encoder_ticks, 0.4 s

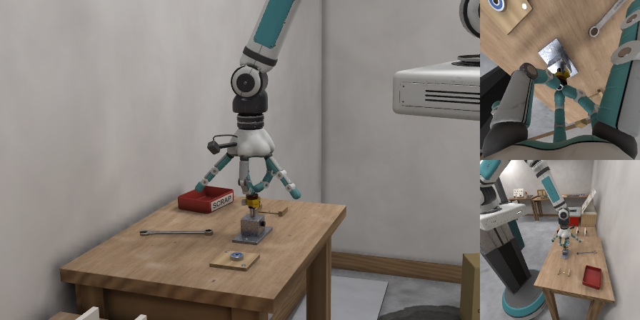R joints -26 47 109 1 25 95, 500 215 102, 0 0 -100, 34 -94 0, 9, tips 0 -13 133, 113 -37 129, 7 10 133, -8 10 132, -112 -37 130. Torso joints 876. Base. Camera -381 1311 498, 62 -75 -22, -77 -64 -2
1754,2581,3283,2054,2327,3132,9,0,-13,133,113,-37,129,7,10,133,-8,10,132,-112,-37,130,876,0,0,2048

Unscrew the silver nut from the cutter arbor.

1753,2582,3282,2048,2328,2598,0,0,-8,130,108,-35,134,6,7,130,-5,7,130,-104,-34,136,876,0,0,2048
